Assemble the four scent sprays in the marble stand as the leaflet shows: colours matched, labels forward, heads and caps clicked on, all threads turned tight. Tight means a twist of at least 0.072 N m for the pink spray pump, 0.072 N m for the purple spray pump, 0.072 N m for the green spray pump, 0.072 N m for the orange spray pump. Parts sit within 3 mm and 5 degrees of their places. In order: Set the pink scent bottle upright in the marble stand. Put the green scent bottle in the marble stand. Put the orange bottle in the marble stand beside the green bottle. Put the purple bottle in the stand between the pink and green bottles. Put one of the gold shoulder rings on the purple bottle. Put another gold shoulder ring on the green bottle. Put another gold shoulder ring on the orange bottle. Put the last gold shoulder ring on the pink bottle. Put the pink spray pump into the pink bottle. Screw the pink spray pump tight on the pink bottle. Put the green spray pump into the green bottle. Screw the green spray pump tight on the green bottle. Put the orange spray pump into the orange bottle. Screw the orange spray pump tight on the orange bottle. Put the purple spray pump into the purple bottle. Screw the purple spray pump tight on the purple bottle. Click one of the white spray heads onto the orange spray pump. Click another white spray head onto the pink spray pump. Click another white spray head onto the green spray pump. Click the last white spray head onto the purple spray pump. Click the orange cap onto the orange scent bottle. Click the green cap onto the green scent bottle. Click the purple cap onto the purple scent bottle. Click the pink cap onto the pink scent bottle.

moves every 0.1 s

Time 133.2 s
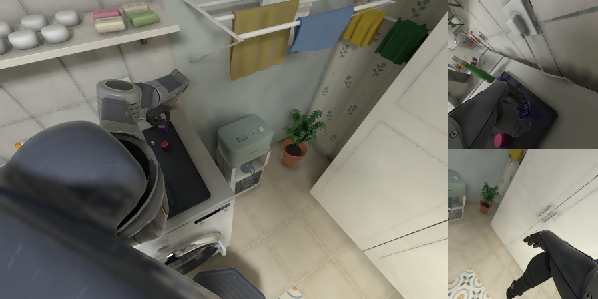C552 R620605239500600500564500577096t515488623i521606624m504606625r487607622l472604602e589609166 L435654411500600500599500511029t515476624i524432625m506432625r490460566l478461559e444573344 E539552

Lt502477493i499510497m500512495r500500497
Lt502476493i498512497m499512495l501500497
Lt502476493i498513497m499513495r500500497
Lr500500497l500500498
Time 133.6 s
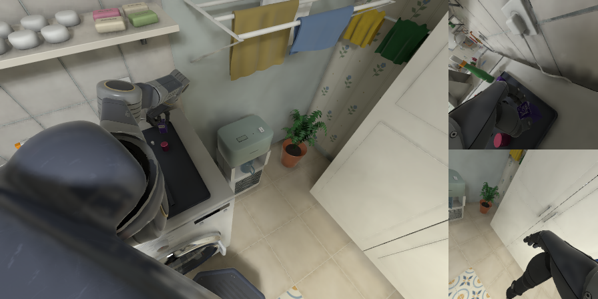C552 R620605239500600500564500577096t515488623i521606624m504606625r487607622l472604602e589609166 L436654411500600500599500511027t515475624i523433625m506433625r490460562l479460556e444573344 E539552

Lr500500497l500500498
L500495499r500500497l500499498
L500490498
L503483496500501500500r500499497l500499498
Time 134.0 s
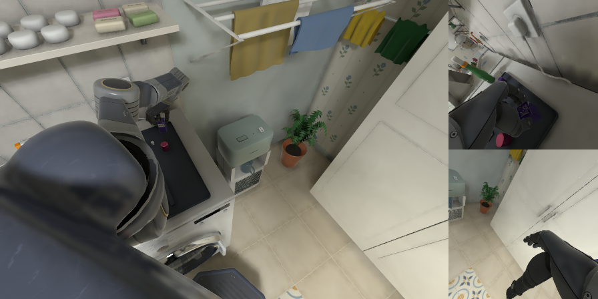C552 R620605238500600500564500577096t515488623i521606624m504606625r487607622l472604602e588609166 L436652411500600500599500511027t515475624i523433625m506433625r490460559l479459554e444572343 E539552

L507477493500503500500
L513470488501506500500e481474494
L520467482500509500500m500512496r500499498l500499498
L525466478500511500500
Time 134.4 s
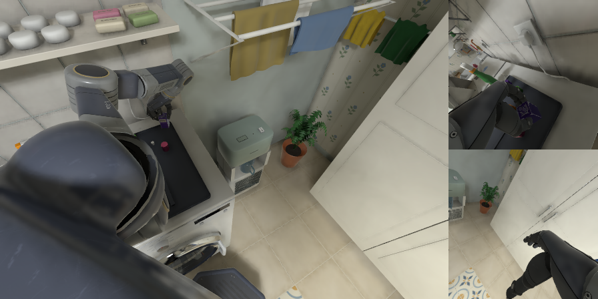C552 R620605238500600500564500577096t515488623i521606624m504606625r487607622l472604602e588609166 L443639406500600500600500500027t515475624i523433625m506433625r490459557l478459551e436563341 E539552

L527465477500513500500
L526463476499514499500i499512496r499498499e487472491
L524462476499515499500
L520460477499515500500
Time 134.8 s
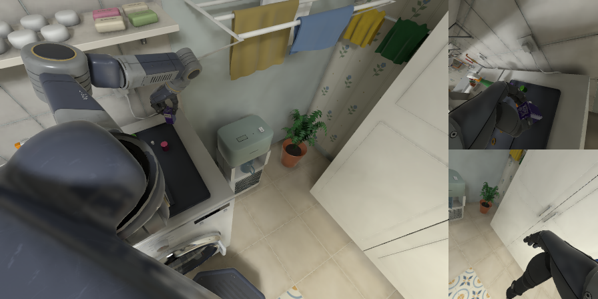C552 R620605239500600500564500577096t515488623i521606624m504606625r487607622l472604602e589609166 L453623396500600500598500478026t515475624i523433625m507434625r490457556l478458551e429550336 E539552

L517457478499515500500
L514456478500516499500
L512456478500516499500e485483482
L511455479499516500500e484496484
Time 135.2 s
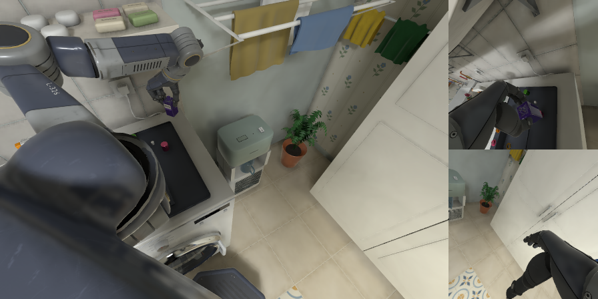C552 R620605239500600500564500577096t515488623i521606624m504606625r487607622l472604602e589609167 L460604386500600500590500456026t515475624i523434625m507434625r490457556l478458551e422541329 E539552

L509456480499516500500e486501486
L506460483500514500500e487502487
L505466486500512500500e490503490
L504474489500509500500e494506495
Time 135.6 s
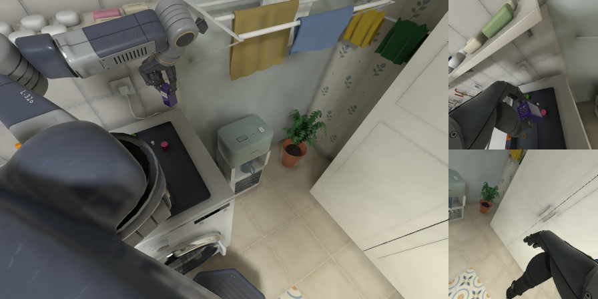C552 R620605239500600500564500577096t515488623i521606624m504606625r487607622l472604602e589609167 L462588380500600501579501438027t515475624i523434625m507434625r490457556l478458551e417541324 E539552

L502481491500507500500e496503496
L501490495
hold
L500499499
hold
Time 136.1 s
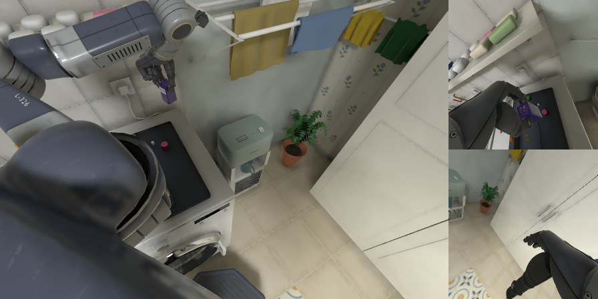C552 R620605239500600500564500577096t515488623i521606624m504606625r487607622l472604602e589609167 L463584378500600500576501435026t515475624i523434625m507434625r490457556l478458551e415542322 E539552

hold
Le499511503
Le500519506
Le502519507
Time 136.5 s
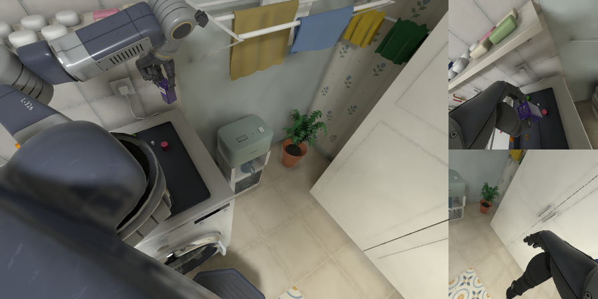C552 R620605239500600500564500577096t515488623i521606624m504606625r487607622l472604602e589609167 L463584378500600500576500435027t515475624i523434625m507434625r490457556l478458551e415546324 E539552

hold
hold
hold
hold
B496502502
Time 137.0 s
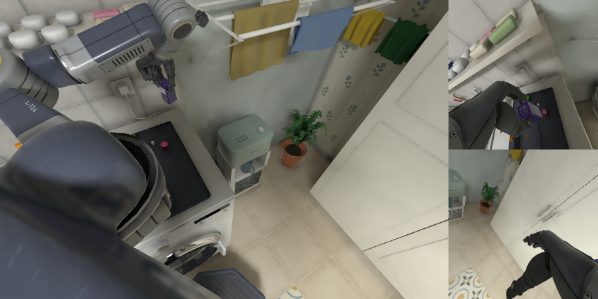C552 R620605239500600500564500577096t515488623i521606624m504606625r487607622l472604602e589609167 L463584378500600500576501435027t515475624i523434625m507434625r490457556l478458551e416549325 E539552

B487507506
B475513512
L493499497500500499500 B464518517
B455523522
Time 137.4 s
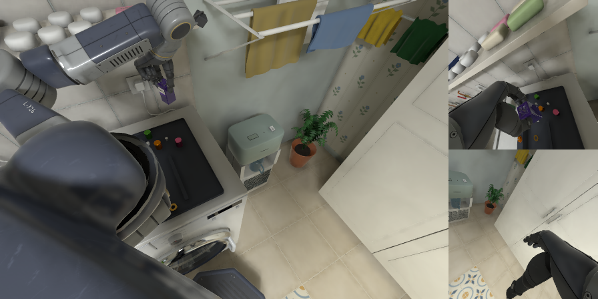C552 R619605238500600500564500577096t515488623i521606624m504606625r487607622l472604602e589609166 L462584377499600500576500435027t515475624i523434625m507434625r490457556l478458551e417548325 E539552

B449526525
B446527527
B445528527
B447527526
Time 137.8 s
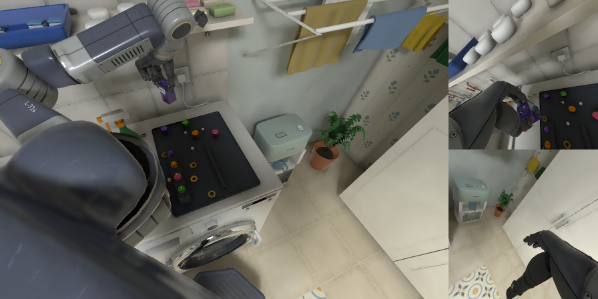C552 R620605239500600500564500577096t515488623i521606624m504606625r487607622l472604602e591609167 L463584378500600500576500435027t515475624i523434625m507434625r490457556l478458551e420549326 E539552

B451524523
B458521520
B467517516
B479511511
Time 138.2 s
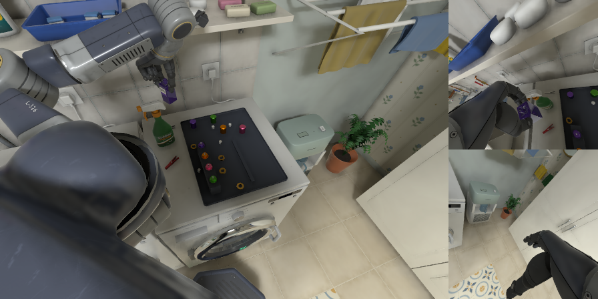C551 R621604239501600500564500577096t515488623i521606624m504606625r487607622l472604602e592609167 L463584379501600500576500435027t515475624i523434625m507434625r490457556l478458551e419549326 E539552

B490505505
B494504503
B488509507
B478517512
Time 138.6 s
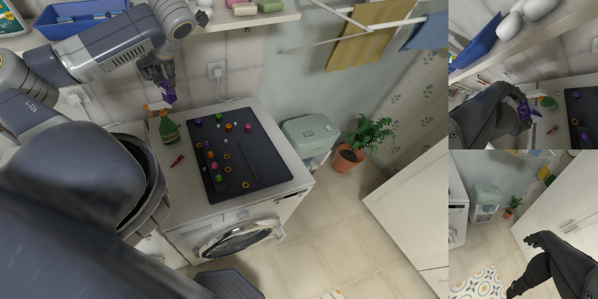C552 R619606239499600500564501577096t515488623i521606624m504606625r487607622l472604602e586609166 L462584378499600500576501435027t515475624i523434625m507434625r490457556l478458551e414549325 E539552

B468525517
B459531522
B453535525
B451537526
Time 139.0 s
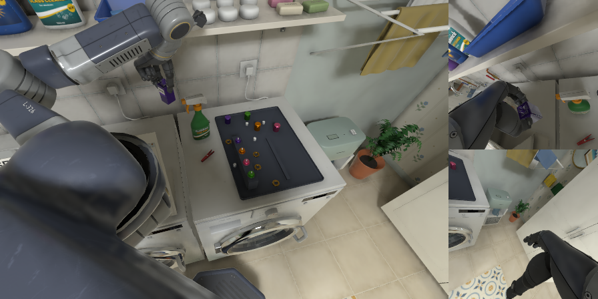C552 R620604238500600500564500577096t515488623i521606624m504606625r487607622l472604602e592609166 L462584378500600500576500435026t515475624i523434625m507434625r490457556l478458551e420549325 E539552

B451537526
B452535526
B457532524
B463527520
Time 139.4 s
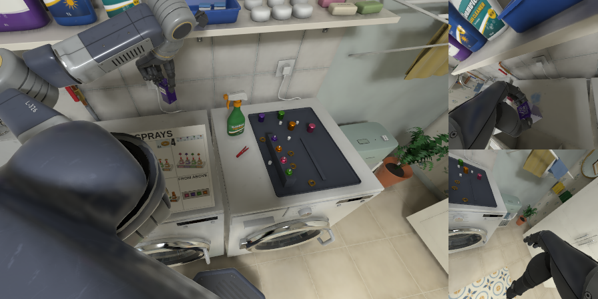C552 R621605239500600500564500577096t515488623i521606624m504606625r487607622l472604602e592609166 L463584378500600500576500435026t515475624i523434625m507434625r490457556l478458551e420549326 E539552

B471521516
B481515511
L505498499 B492507505
Lt502475492i499511497m499512495
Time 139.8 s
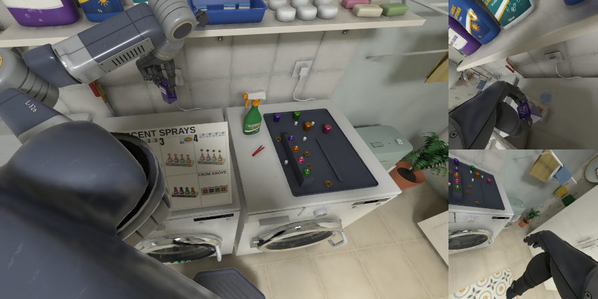C552 R621604239501600500564500577096t515488623i521606624m504606625r487607622l472604602e590609167 L464584378501600500576500435026t515475624i523434625m507434625r490457556l478458551e418549325 E539552

hold
hold
hold
hold
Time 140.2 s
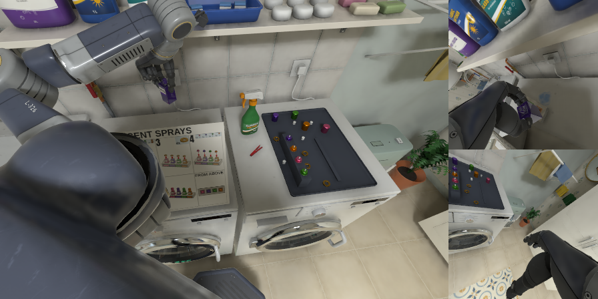C552 R620605239500600500564500577096t515488623i521606624m504606625r487607622l472604602e588609166 L463584378500600500576500435026t515475624i524433625m506433625r490457556l478458551e415549324 E539552

hold
hold
hold
hold
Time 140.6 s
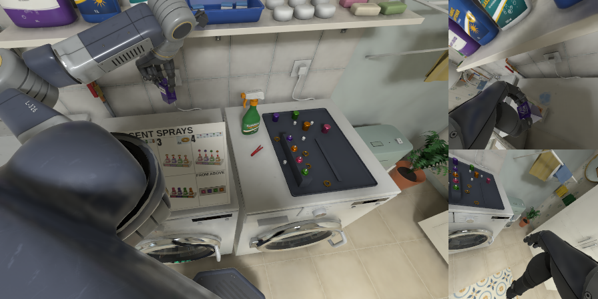C552 R620605239500600500564500577096t515488623i521606624m504606625r487607622l472604602e589609167 L463584378500600500576500435026t515475624i524433625m506433625r490457556l478458551e416549324 E539552

L494505499500498500500e496497495
L485512499500496500500e493491489
L478519500500495500500e490487484
L474525501500493500500e490486483
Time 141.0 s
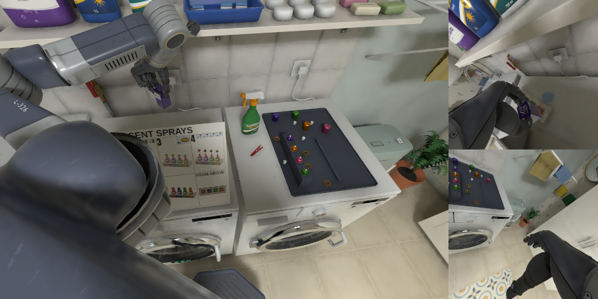C552 R620605239500600500564500577096t515488623i521606624m504606625r487607622l472604602e589609167 L456591379500600500580500440026t515475624i524433625m506433625r490457556l478458551e413545320 E539552

L469530502501491500500e491491484
L465533502501491500500e489505485
L463534503500490500500e489515488
L462534503500490499500e491519490
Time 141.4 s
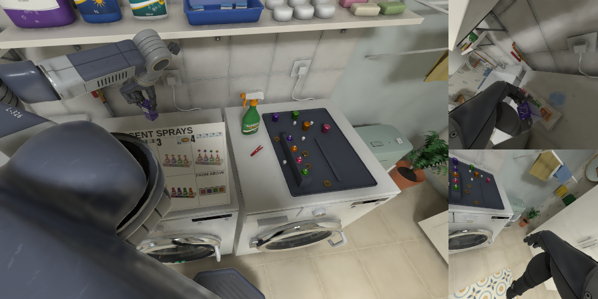C552 R620605239500600500564500577096t515488623i521606624m504606625r487607622l472604602e589609167 L441606381500600500588500452026t515475624i524433625m506433625r490457556l478458551e408547314 E539552

L461533503500490500500e491518489
L461532503500489500500e493517491
L460530504501489500500e495517493
L459528505501489501500e496514494
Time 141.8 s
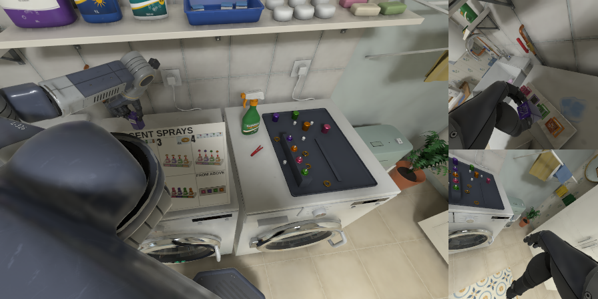C552 R620605239500600500564500577096t515488623i521606624m504606625r487607622l472604602e589609167 L423620383500600500594500467026t515475624i524433625m506433625r490457556l478458551e405554310 E539552

L458528505500489501500
L459527505500490500500
L464527505501491500500
L470528504501492500500
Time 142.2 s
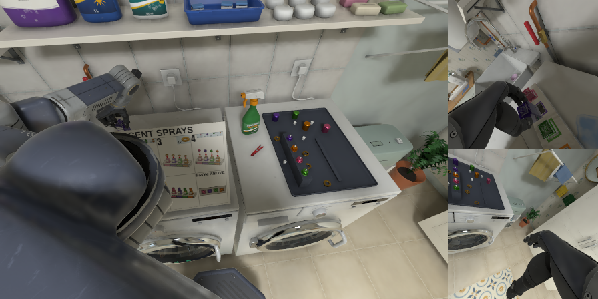C552 R620605239500600500564500577096t515488623i521606624m504606625r487607622l472604602e589609167 L407633386501600500598499481026t515475624i524433625m506433625r490457556l478458551e405562309 E539552

L479525503500494501500e504512506
L487521501500497501500e503508504
L495514500
L499508499501499500500
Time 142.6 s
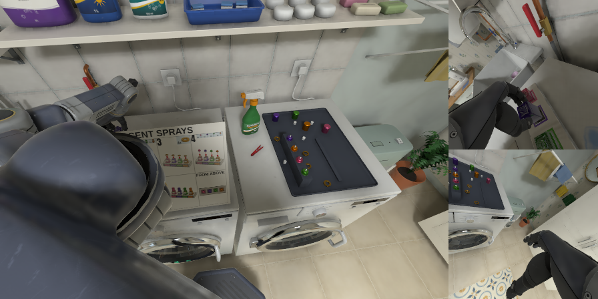C552 R620605239500600500564500577096t515488623i521606624m504606625r487607622l472604602e589609166 L402642387500600500599500486026t515475624i524433625m506433625r490457556l478458551e406567311 E539552

hold
hold
hold
L500499499e500493501
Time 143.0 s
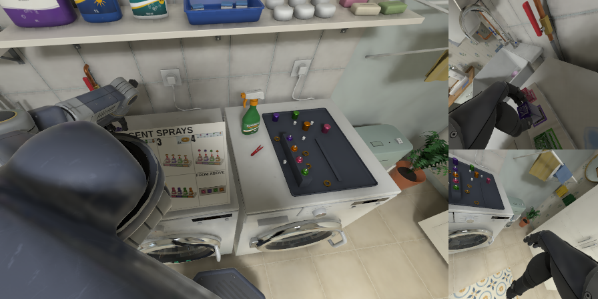C552 R620605239500600500564500577096t515488623i521606624m504606625r487607622l472604602e589609167 L402642387500600500599500486026t515475624i524433625m506433625r490457556l478458551e407567311 E539552

Le502483507
Le503475509
Le504474510
Le507473511
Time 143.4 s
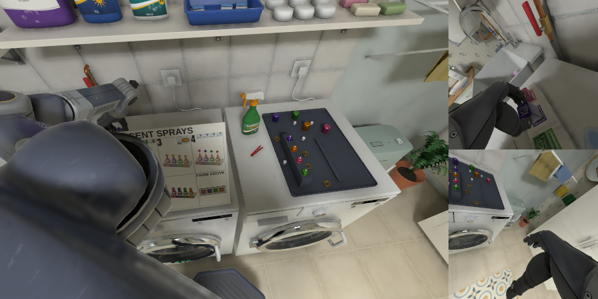C552 R620605239500600500564500577096t515488623i521606624m504606625r487607622l472604602e589610167 L402643387500600500599500486026t515475624i524433625m506433625r490457556l478458551e408559314 E539552

Le506478508
hold
hold
hold
hold
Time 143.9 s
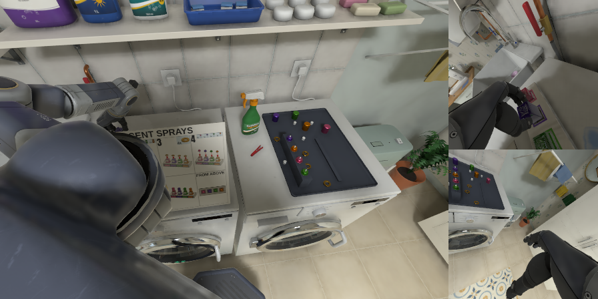C552 R620605239500600500564500577096t515488623i521606624m504606625r487607622l472604602e589609167 L402643387500600500599500486026t515475624i524433625m506433625r490457556l478458551e409553317 E539552

hold
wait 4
L500500498
L499502498500501500500
L499503498
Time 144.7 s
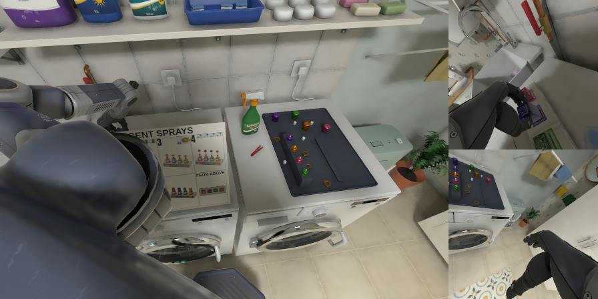C552 R620605239500600500564500577096t515488623i521606624m504606625r487607622l472604602e589609167 L401644387500600500599500485026t515475624i524433625m506433625r490457556l478458551e409554317 E539552

L499504498
L499504498
L500504498
L500504498
